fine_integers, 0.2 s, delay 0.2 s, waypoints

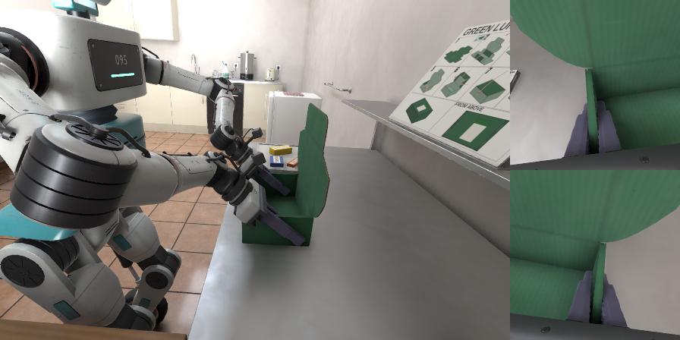R 574 -121 25, 78 0 -62, 5 -100 6, 11. L 559 119 24, 77 2 -63, 3 -100 0, 9. Camera 480 -612 398, -2 92 -39, 100 5 5
57367,-12129,2475,27990,1039,13534,1130,55907,11926,2395,-28296,-396,-13411,919

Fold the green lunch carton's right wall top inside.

57427,-12444,932,27582,921,13456,2131,56049,12172,2270,-28161,-388,-13668,2019
